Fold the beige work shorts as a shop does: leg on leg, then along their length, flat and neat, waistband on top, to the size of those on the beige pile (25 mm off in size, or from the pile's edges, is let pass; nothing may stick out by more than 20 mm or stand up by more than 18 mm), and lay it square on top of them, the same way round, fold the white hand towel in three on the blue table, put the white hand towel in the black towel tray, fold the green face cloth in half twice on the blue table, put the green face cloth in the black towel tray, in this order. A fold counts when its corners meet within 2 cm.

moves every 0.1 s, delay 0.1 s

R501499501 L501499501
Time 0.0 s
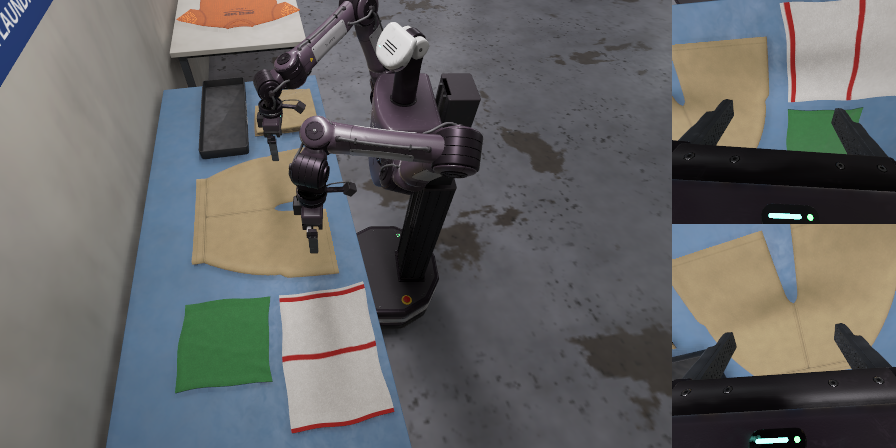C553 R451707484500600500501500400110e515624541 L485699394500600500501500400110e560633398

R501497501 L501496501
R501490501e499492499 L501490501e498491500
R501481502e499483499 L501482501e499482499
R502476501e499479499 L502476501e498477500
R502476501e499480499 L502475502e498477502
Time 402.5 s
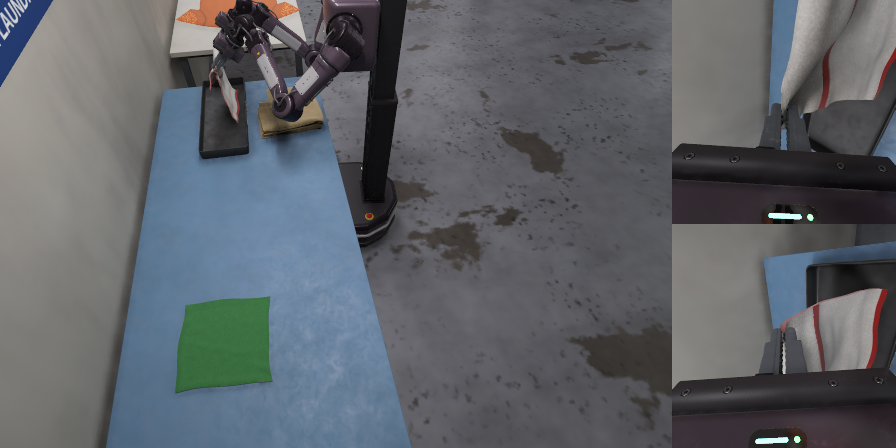C553 R365716661432572488571569512003e474733666 L376710604432572488571569513006e454714546

R503489500500500501500 L503489500500500502500
R503491500500500501500 L503491500
R502494500 L502494500
hold
hold
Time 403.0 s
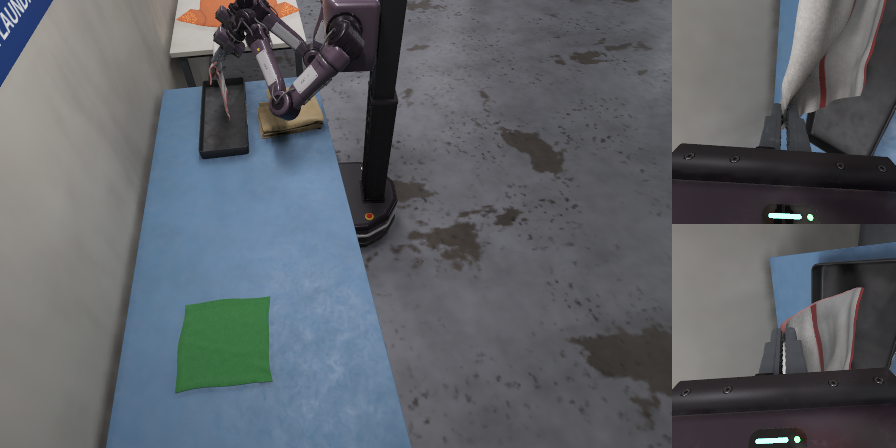C553 R366711661431571488570570512003e472732666 L377705605431571488570570513006e452711545

hold
hold
hold
hold
hold
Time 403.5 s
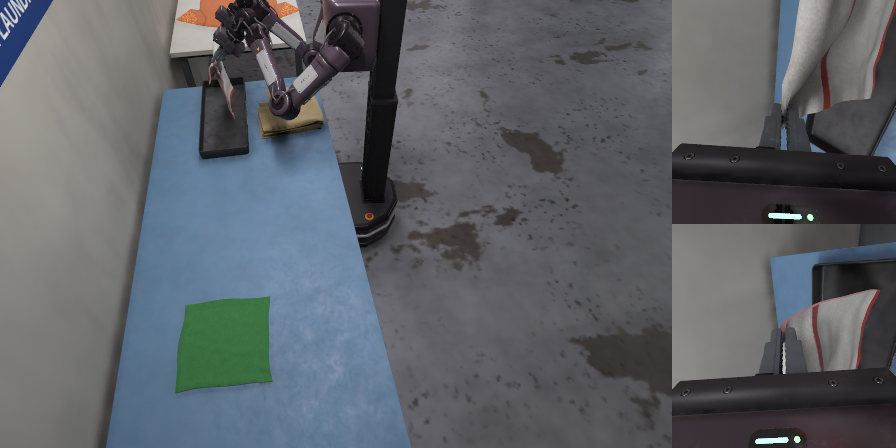C553 R366711661431571488570570512003e472732666 L377705605431571488570570513006e452711545

hold
hold
hold
hold
hold
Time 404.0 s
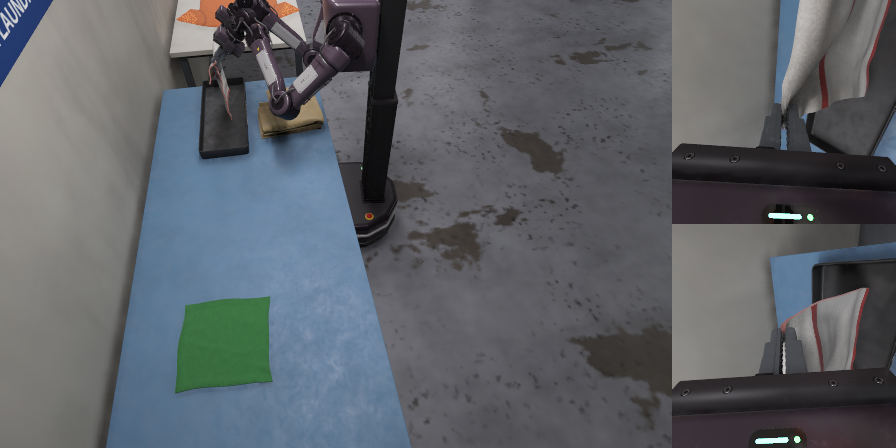C553 R366711661431571488570570512003e472732666 L377705605431571488570570513006e452711545

hold
hold
hold
hold
hold
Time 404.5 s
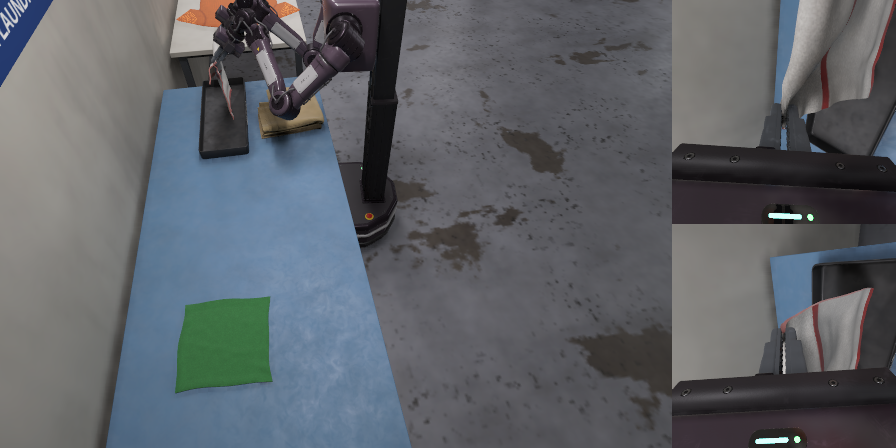C553 R366711661431571488570570512003e472732666 L377705605431571488570570513006e452711545

hold
hold
hold
hold
hold
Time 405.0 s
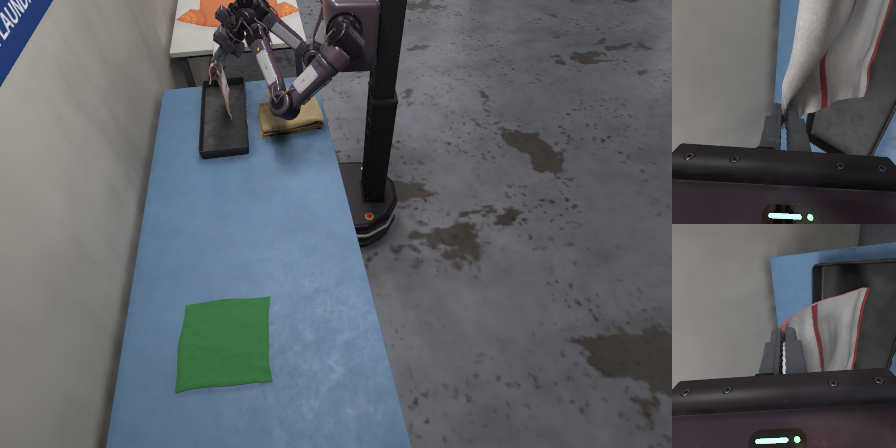C553 R366711661431571488570570512003e472732666 L377705605431571488570570513006e452711545

hold
hold
hold
hold
hold
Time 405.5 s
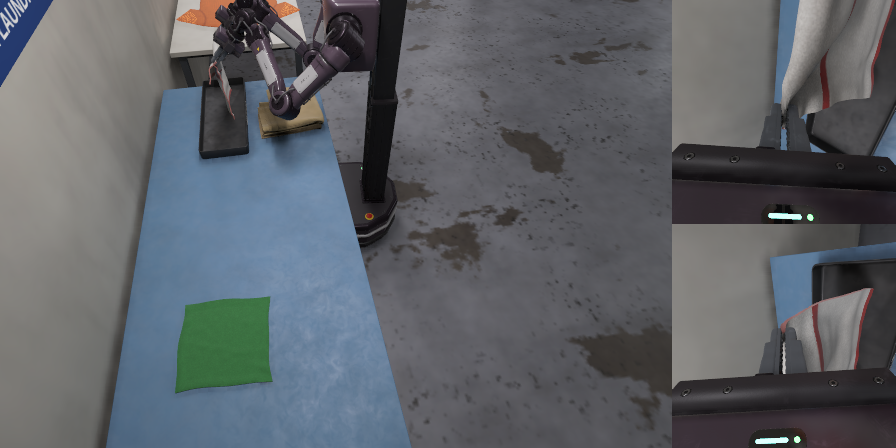C553 R366711661431571488570570512003e472732666 L377705605431571488570570513006e452711545

hold
hold
hold
hold
hold
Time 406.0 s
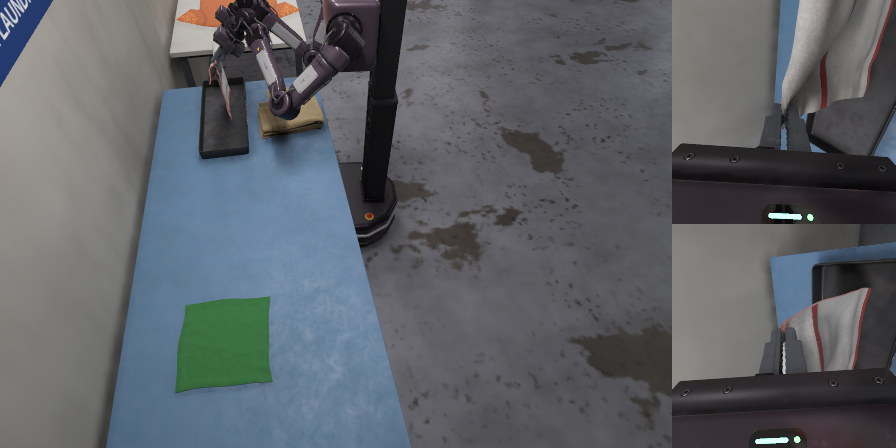C553 R366711661431571488570570512003e472732666 L377705605431571488570570513006e452711545

hold
hold
hold
hold
hold
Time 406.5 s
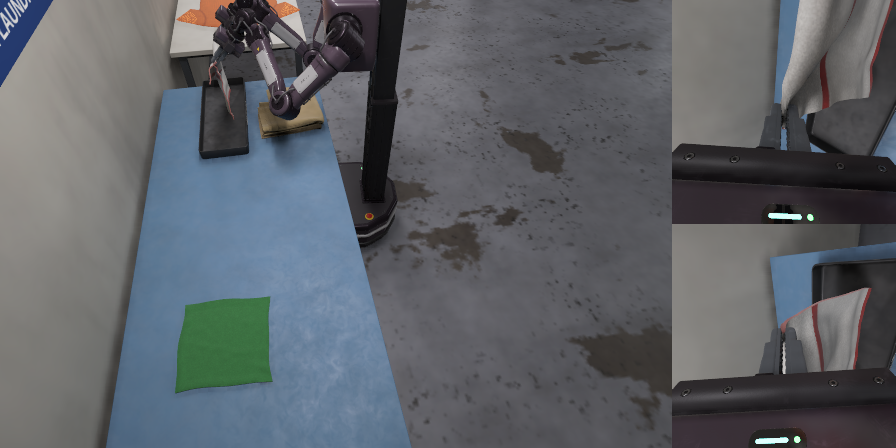C553 R366711661431571488570570512003e472732666 L377705605431571488570570513006e452711545

hold
hold
hold
hold
hold
hold
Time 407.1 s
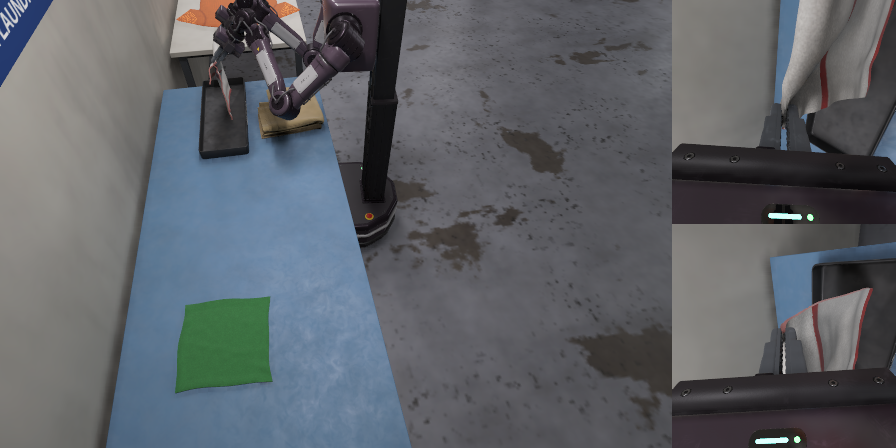C553 R366711661431571488570570512003e472732666 L377705605431571488570570513006e452711545

R505499501500500501500 L505499500
R508499501 L508499501
R510499501 L510499502499500501500
R509499502500500501500 L510500501
R508499502 L508501501500500501500
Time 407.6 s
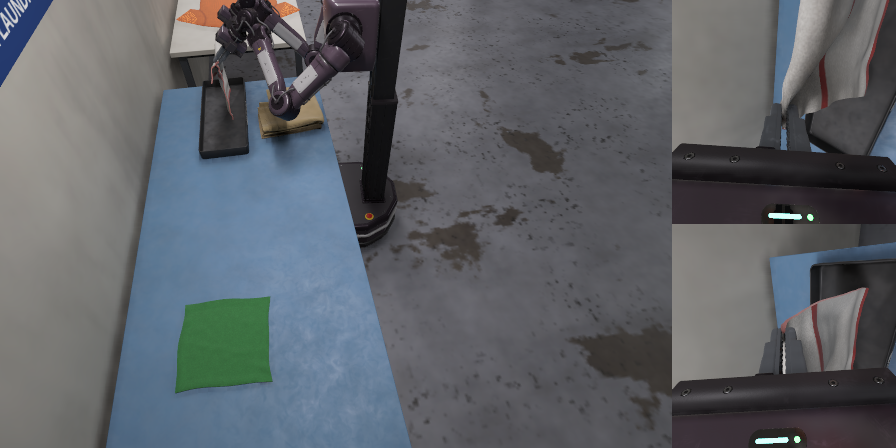C553 R369711662430571488570571512003e474733666 L379705605430571488569571512006e452711544

R508500501 L507501502
R507500501500500501500e505502501 L507501501500500501500
R506499501e505501500 L507500501
R506499501499500501500e504501499 L506501501500500501500
R505499501499500501500 L505501501
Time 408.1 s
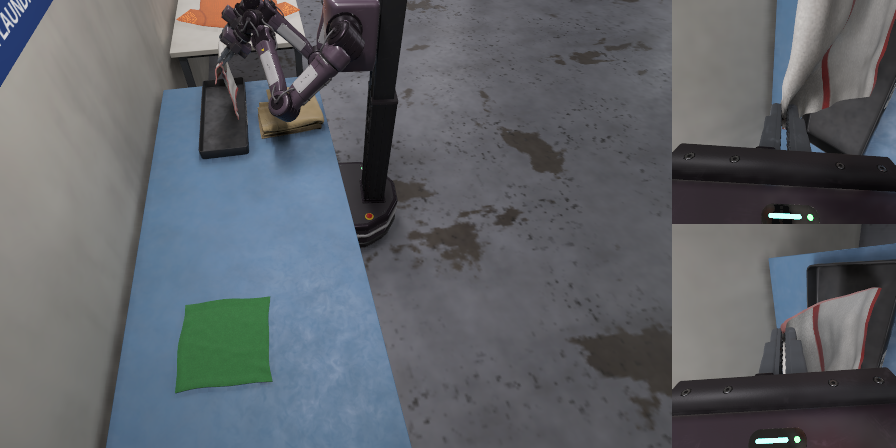C553 R372711663429569488568572512003e478734665 L383706606429570488569572512006e452710542

R504500500 L504502500499500501500
R503500500500500501500 L503502500499500502500
R502501500 L502503500500500501500
R501501500 L501504500
R499503500 L500505500
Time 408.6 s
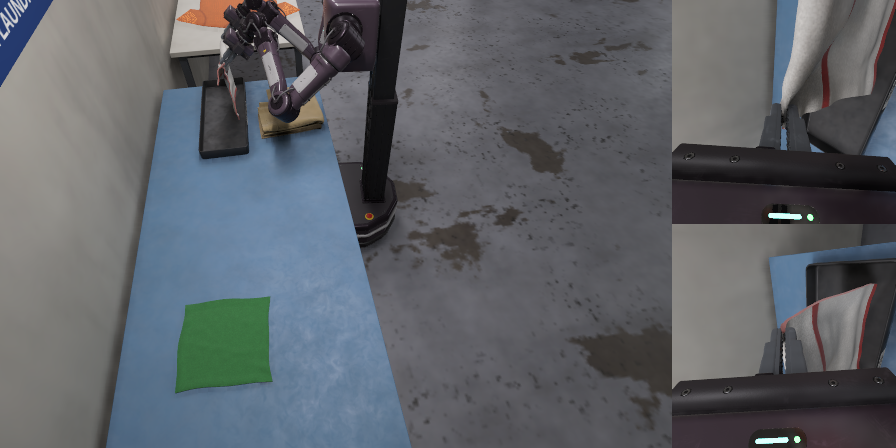C553 R374711663428568487567573511003e480735664 L384708606428568487567573512006e453709540

R498506499501500499500 L498506499500500500500
R497507499 L497506499500500499500
R497507499500500499500 L497507499
R496508499500500498500 L496508499500500498500
R494508498500500498500 L494508498501500498500
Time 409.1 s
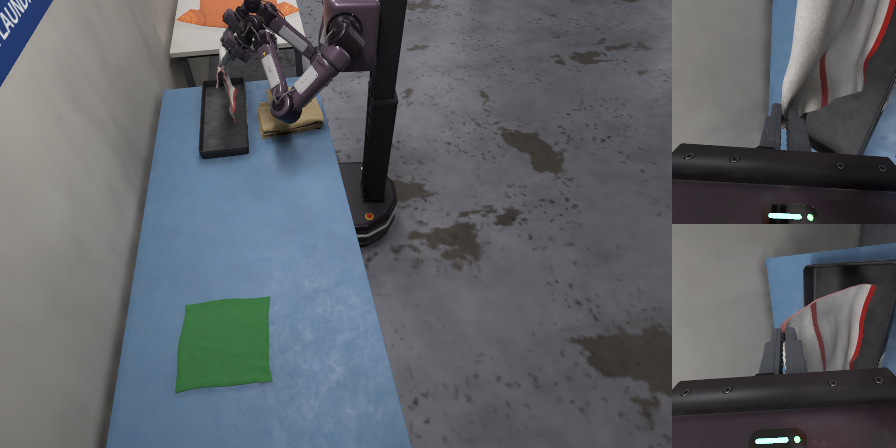C553 R372714663429569488568572512003e480735665 L383711606429570487569572512006e454711540

R493508498500500498500 L493508498501500498500
R492508499501500498500 L492508498500500498500
R492508498501500498500 L492508498500500498500
R492508498500500498500 L492508499
R493508498500500498500 L493508498501500499500
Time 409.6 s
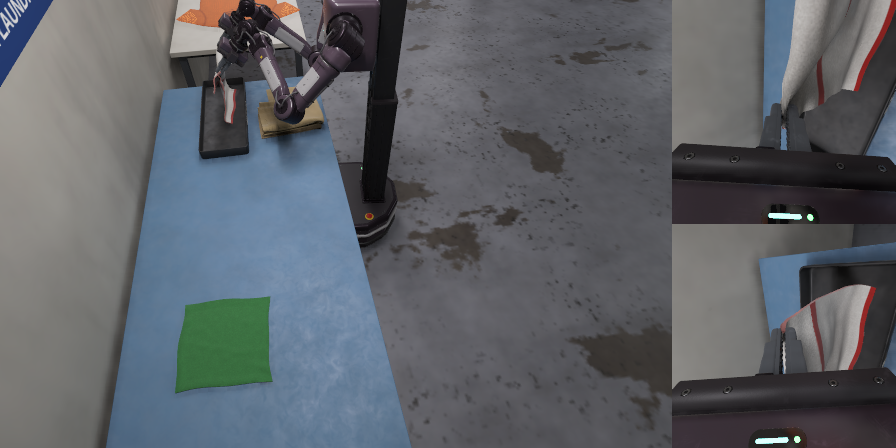C553 R367720662432573488572569513003e477734667 L378716605433573488572568512006e456715544

R493507498501500498500 L493508498501500498500
R493507498501500498500 L493507498500500497500
R494507499500500498500 L494507498500500498500
R494507499500500498500 L495507499501500498500
R494506498500500498500 L494506499501500498500
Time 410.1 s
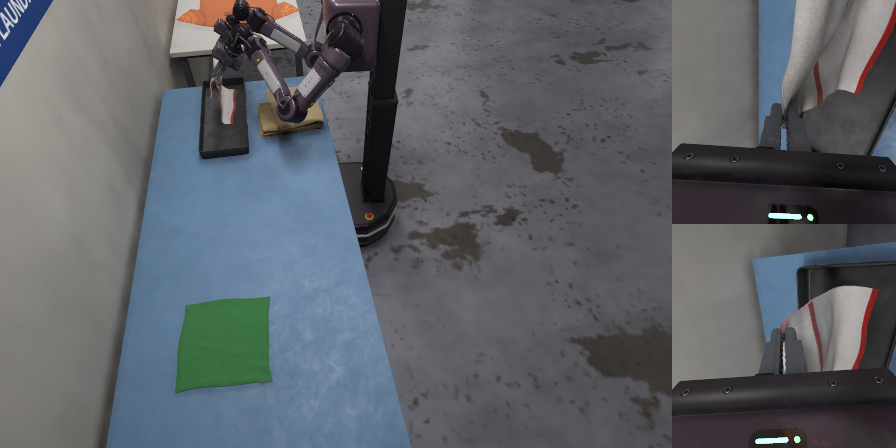C553 R363724661436576489575565513003e474733667 L373721604436576489575565513006e458718548

R494506498501500498500 L494506498500500498500
R494506498501500498500 L495507498500500498500
R495506499500500498500 L495506499500500498500
R495505499500500498500 L495505498501500498500
R496505498500500498500 L496505498501500498500
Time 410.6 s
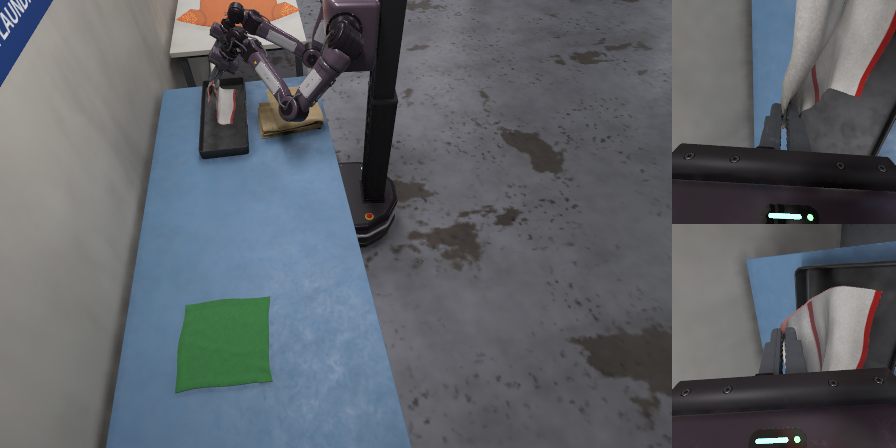C553 R359728660439578489577562513003e471732668 L370725604439578489577562513006e459720552

R496505498501500498500 L496505499500500498500
R496504499 L496504499500500498500
R496504500500500499500 L496503499
R498502499500500499500
L501500499
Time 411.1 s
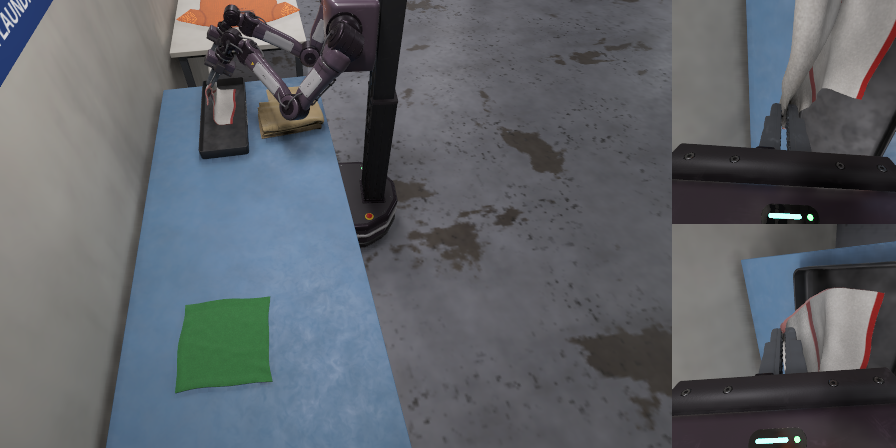C553 R356731660441580490579560514003e468731668 L367728603442581490580559514006e460721556

hold
hold
hold
hold
hold
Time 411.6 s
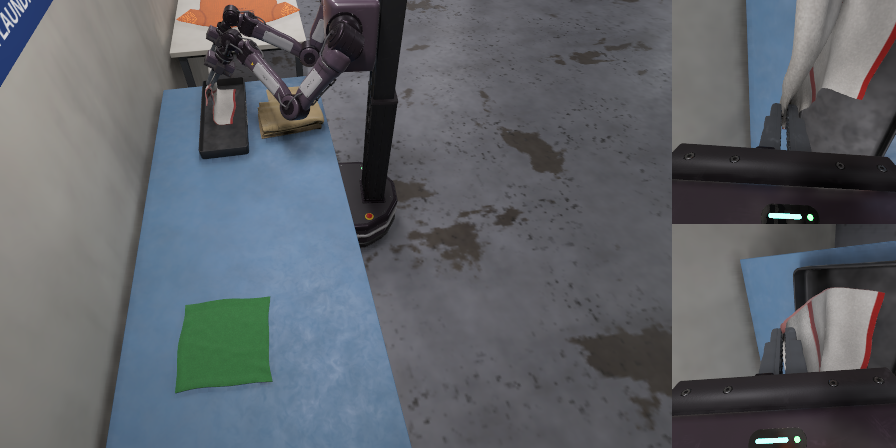C553 R356732659442581490579559514003e468730669 L366728603442581490579559514006e460721556

hold
hold
hold
hold
R505495500 L505495501
R508491501500500501500 L509492502500500501500
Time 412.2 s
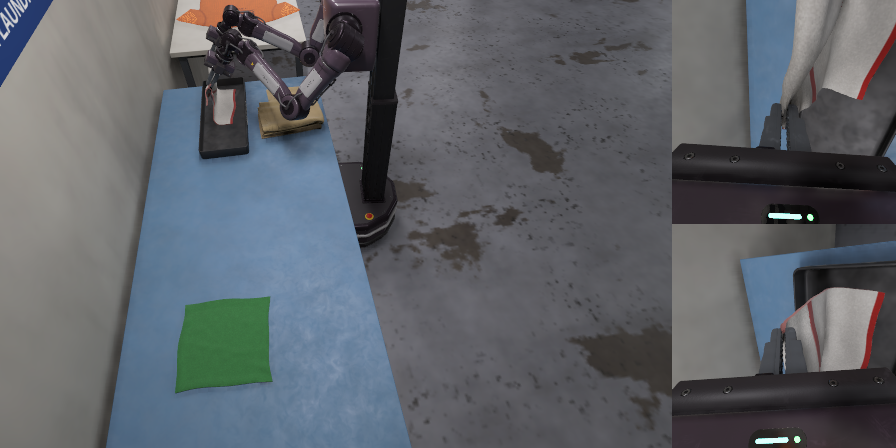C553 R356732659442581490579559514003e468730669 L366728603442581490579559514006e460721556

R510489501499500502500 L511490501500500502500
R511489502499500502500 L511490501500500502500
R511490502500500502500 L510490502500500502500
R510490502500500502500 L510491502499499502500
R510490501500500503500 L511492502499500502500
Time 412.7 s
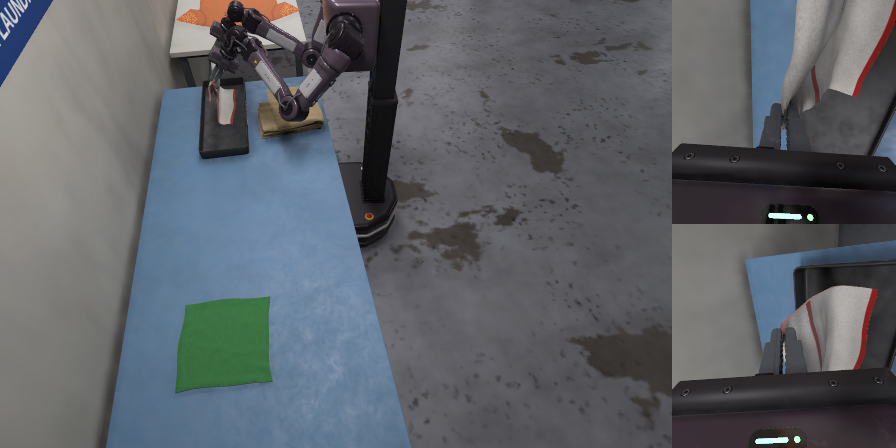C553 R360726660439579489577562513003e471732668 L371724604439579490578562513006e459720552

R510490501500500503500 L511492501500500503500
R510491501499500502500 L512492502500500503500
R511492502499500502500 L512493502500500502500
R510493502500500503500 L511495502500500502500
R510494502500501503500 L511496502499500502500
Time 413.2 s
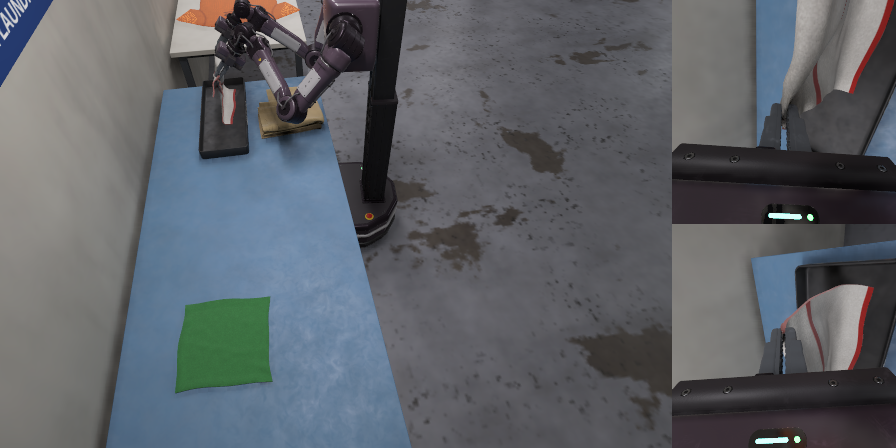C553 R365722661436576488574565513003e475733667 L377720605436576489575565513006e458718547

R511495502 L512496502499500502500
R511495502499500502500 L513496502500500502500
R511496501 L512496502500500502500
R510496501500500502500 L511497502500500502500
R508497501500500502500 L508498501500500502500
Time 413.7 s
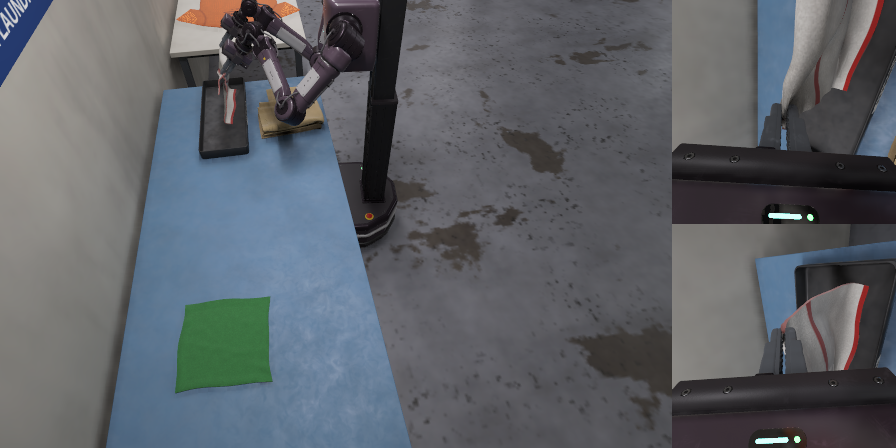C553 R371719662433573488572569512003e480735666 L383718606433573488572568512006e457715542

R505498501500500502500 L506498501500500502500
R501500500 L501501500
R497503499500500499500 L497503499500500499500
R494505499500500498500 L494505498500500498500
R493506499500500498500 L492507498500500498500
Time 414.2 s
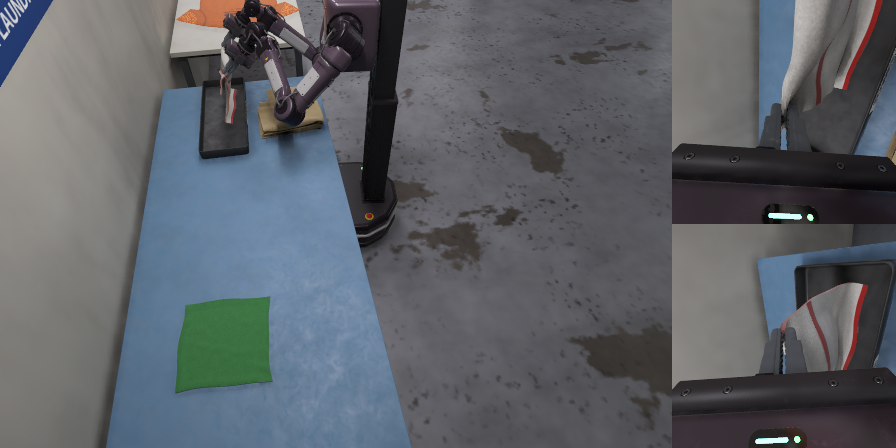C553 R372719662431572488571570512003e482735666 L384718607432572488571569512006e457714540

R493507498501500498500 L492506499
R493507498501500497500 L493506498501500498500
R494507499500500497500 L493507498501500497500
R494507498500500497500 L493508499500500497500
R493507498501500498500 L493507498500500498500
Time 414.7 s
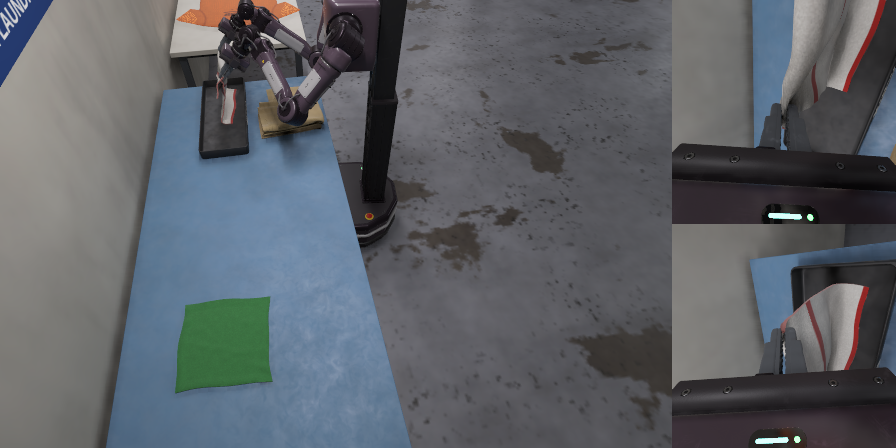C553 R368723662435575489574566512003e478734667 L380722606435575489574566513006e459718545

R493507499501500498500 L493507498501500498500
R493508498500500497500 L493508498501500497500
R493508498500500497500 L493508498
R493508498501500498500 L493508498500500498500
R493507498501500498500 L493508498500500497500
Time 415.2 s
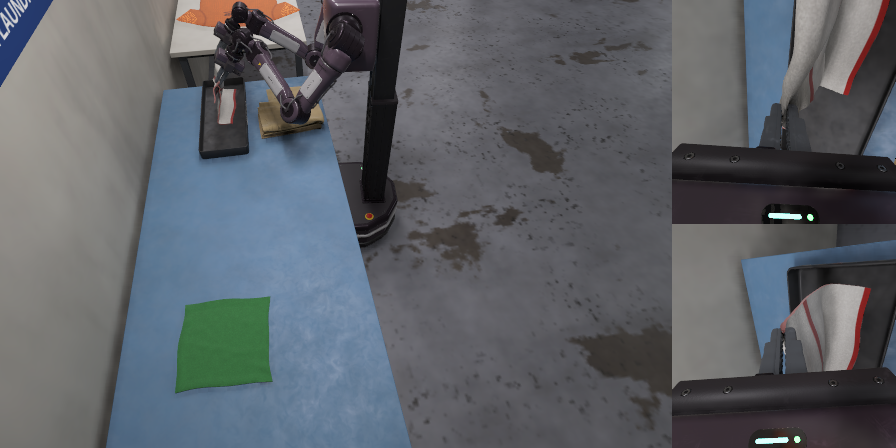C553 R363729661439579489578562513003e474733668 L375727605439579490577562514006e461721550

R494508499500500497500 L493507499501500497500
R494508499500500498500 L494508498501500498500
R494507498501500498500 L494508498500500498500
R494507498 L494507498500500498500
R497504499500500499500
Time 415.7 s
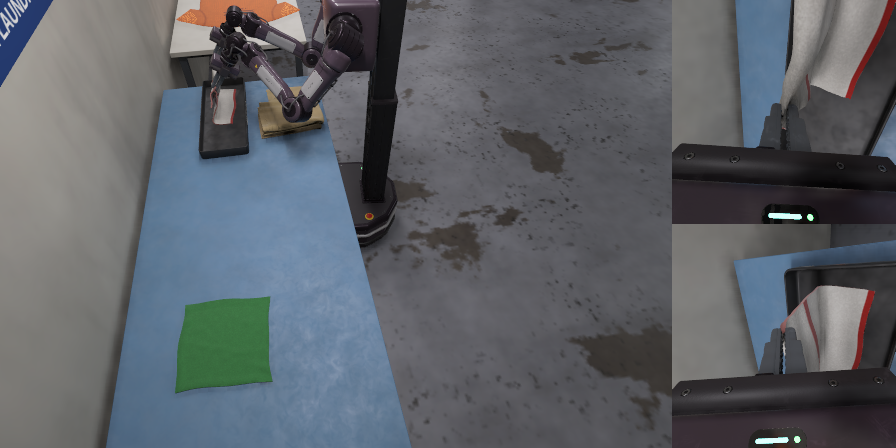C553 R359733660443582490580558514003e470732669 L370732604443582490581558514006e462723555

hold
hold
hold
hold
hold
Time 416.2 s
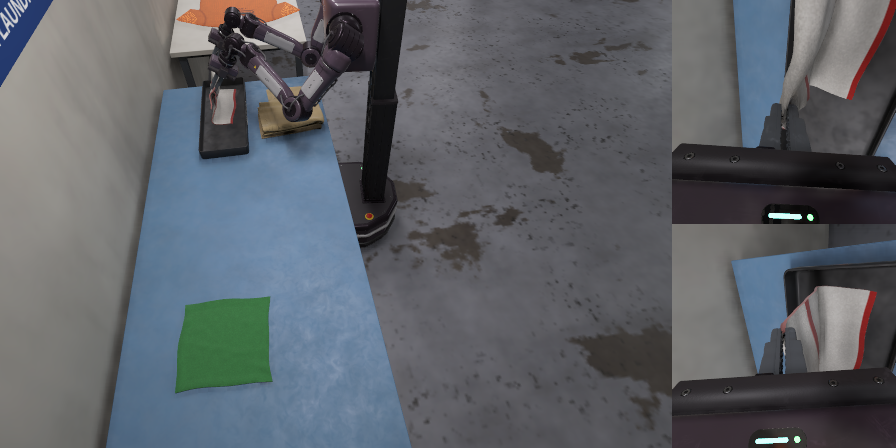C553 R358735660444582490581557514003e469731669 L369733604444582490581557514006e462723556

hold
hold
hold
hold
hold
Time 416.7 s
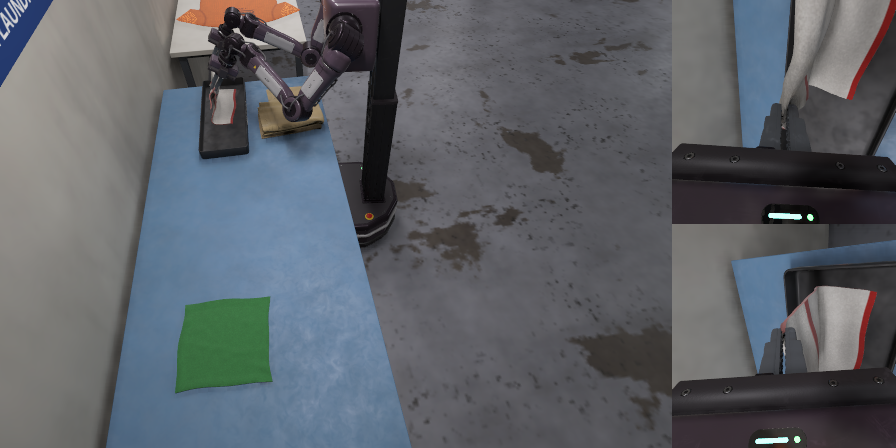C553 R358735660444582490581557514003e469731669 L369733604444582490581557514006e462723556

hold
hold
hold
hold
hold
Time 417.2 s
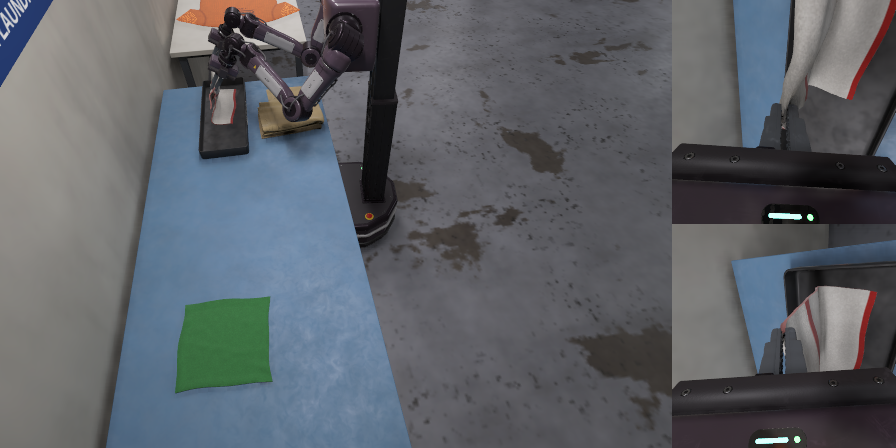C553 R358735660444582490581557514003e469731669 L369733604444582490581557514006e462723556

hold
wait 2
R506494501500500501500 L506495500500500501500
R512489502500500503500 L510490501500500503500
R515487502499500504500 L512487502499499503500
R514488501499500503500 L513487502499500503500
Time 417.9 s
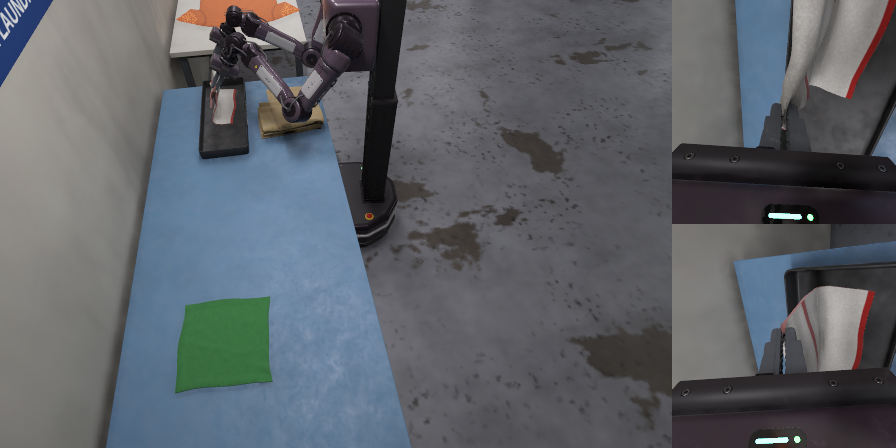C553 R359733660443581490580558514003e471732669 L370732604443581490580558514006e462723554

R512488501500500503500 L511487501500500503500
R512488502500500503500 L510488501500500503500
R512488502500500503500 L510488502499500503500
R511488502499500503500 L510487501499500504500
R510487502499500504500 L509487501499500504500
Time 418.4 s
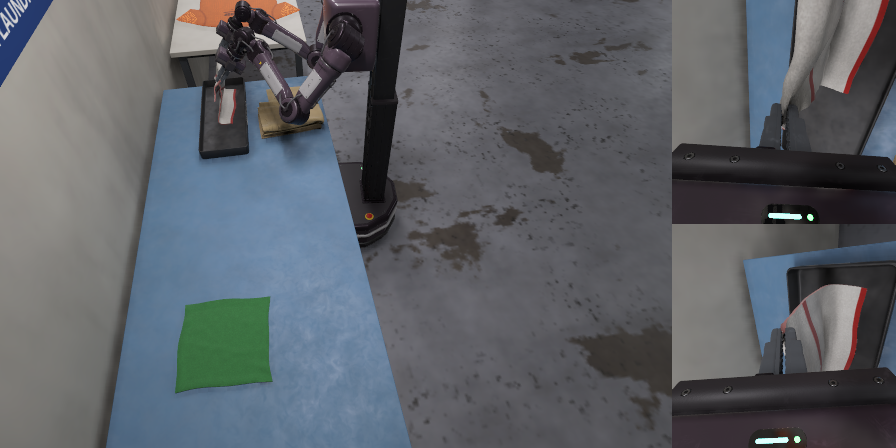C553 R366726661437577489576564513003e477734668 L377725605437577489576564513006e460719547

R509488501500500504500 L508488501500500503500
R507488501500500504500 L507488502500500503500
R507487501499500503500 L507488501499500504500
R506486501499500503500 L506487501499500504500
R505486500500500504500 L505487500500500504500
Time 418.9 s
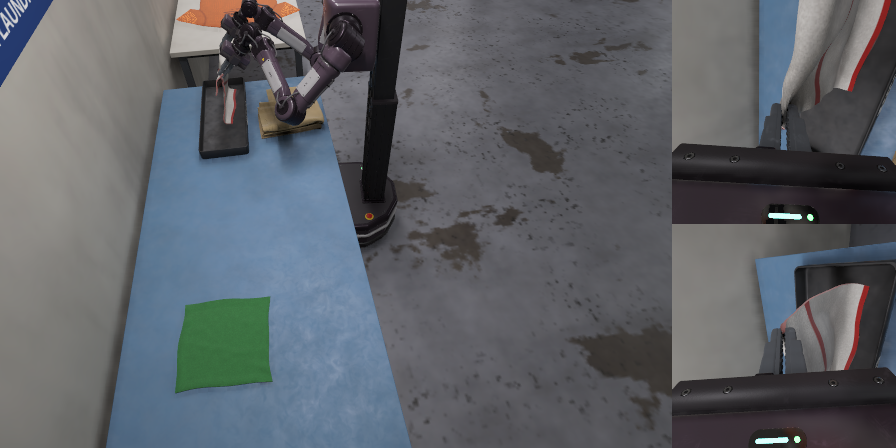C553 R371719662432572488571569512003e480735666 L381719606432573488572569512006e457715542

R505486500500500504500 L505487501500500504500
R505486501499500504500 L505487501499500504500
R504489501499500504500 L505489501499500503500
R504491500500500503500 L505491500499500503500
R505494501500500503500 L506495501500500503500
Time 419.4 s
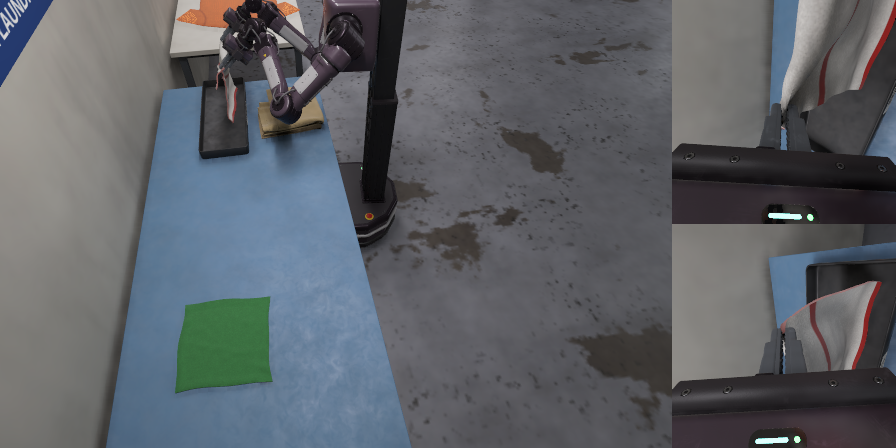C553 R373713663427567487566574511003e481735664 L383712606428568487567573512006e454710539

R506496501 L507497501500500502500
R507498501499500501500 L508498501500500502500
R506499501499500501500 L508498501
R505499501 L507499501
R504499501500500501500 L506499501
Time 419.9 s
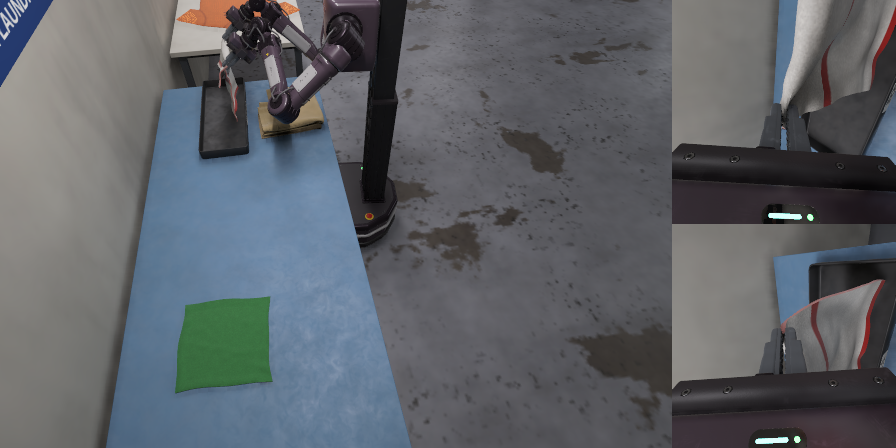C553 R375711663425565487564576511003e484735662 L386711607425565487564576511006e453707536

L504499501499499501500
hold
L501499500500500500500
hold
R502499499
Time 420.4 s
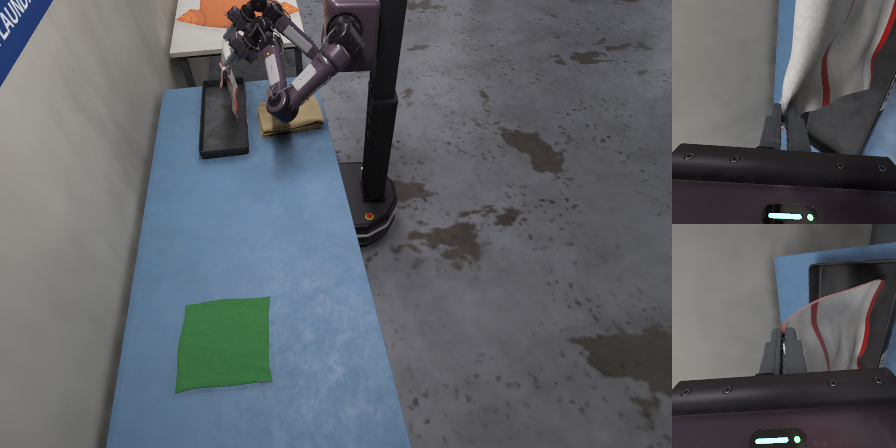C553 R376711663425564487563577511003e485735662 L387711607425565486564576511006e452706536

hold
R501501500 L501501500
R501503501 L501504500500500500500
R501506500501500499500 L501507500
R501507500 L502508500500500499500
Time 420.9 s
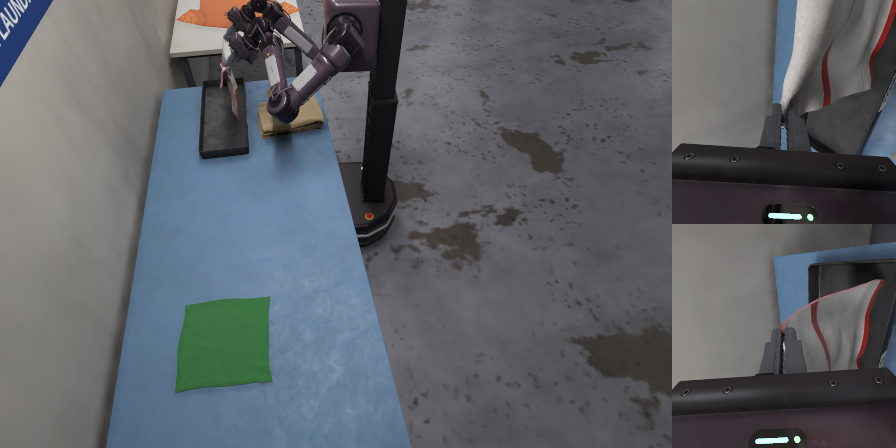C553 R376712663425564487563577511003e486736662 L387711607425565487564576511006e452706535

R500507500500500499500 L501508500
R499506500500500499500 L500507500501500499500
R498506499500500498500 L499507499501500498500
R498506499500500498500 L497507499
R497506499500500498500 L496507499500500499500
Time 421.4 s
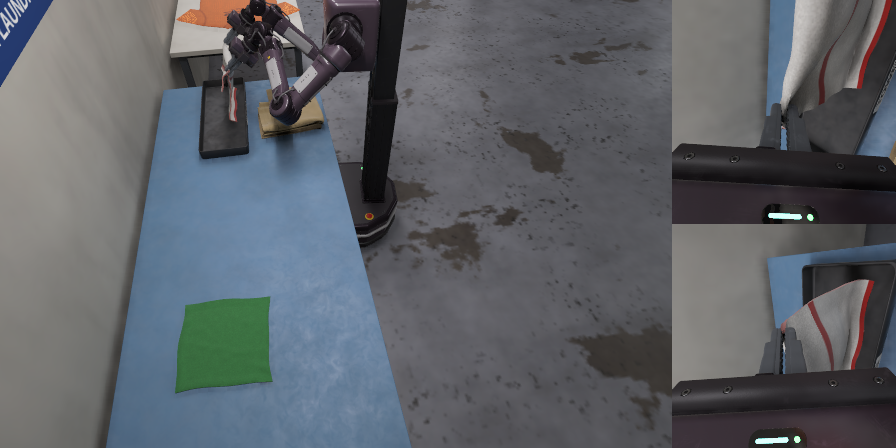C553 R375716663427567487566574512003e486736663 L387716607427567487566574512006e454709536

R496506499501500498500 L496506499500500498500
R495506499501500498500 L496506499500500497500
R495507499500500497500 L495506499501500497500
R494506499500500497500 L494506498501500498500
R493506498501500497500 L493507498500500498500
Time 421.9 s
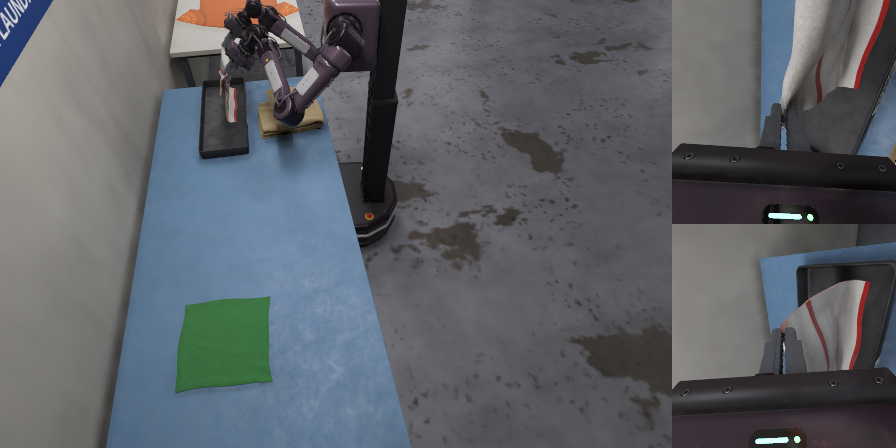C553 R373719663429570488569572512003e483735664 L384720606430570487569571512006e457713539

R493506498501500497500 L493507498500500497500
R493507499501500497500 L493506498501500497500
R493507498500500498500 L493507499501500497500
R493507498500500498500 L493507499500500497500
R493507498501500497500 L494507498500500497500
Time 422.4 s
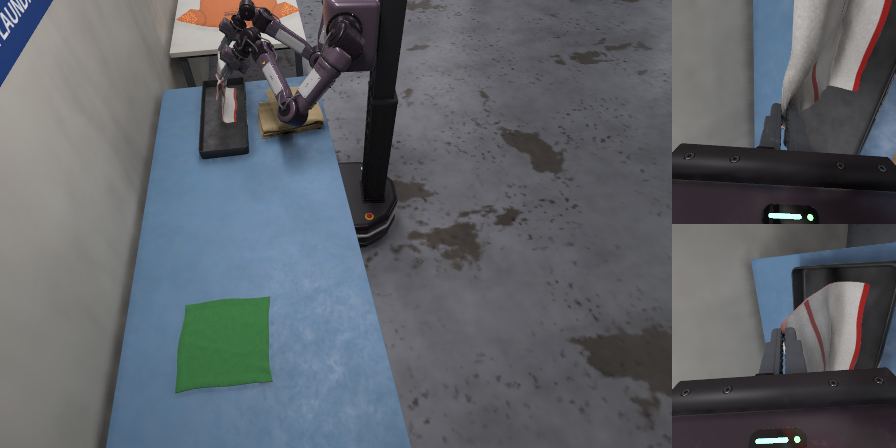C553 R368724662434574489573567513003e479735666 L380724605434574488573567513006e459718544

R493507499501500497500 L493507498501500498500
R493507499500500497500 L493508499501500498500
R493507498500500497500 L494508498501500497500
R494507498501500497500 L493507498501500497500
R494508498501500498500 L493508498500500497500
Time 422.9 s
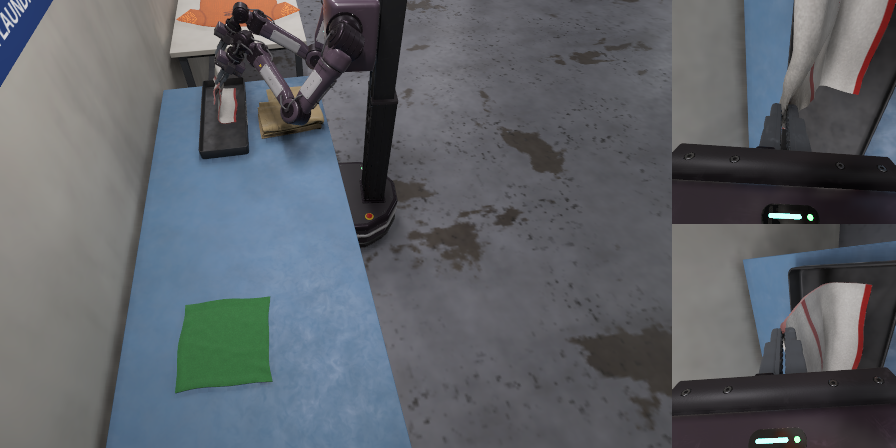C553 R363728661438578489577563513003e474733667 L375729605438578489576563513006e461721549

R493508498501500498500 L493507498500500498500
R493507498500500498500 L493507498501500498500
R493507498500500497500 L493508498501500498500
R493507498 L494507498500500498500
R496504499501500499500 L497504499
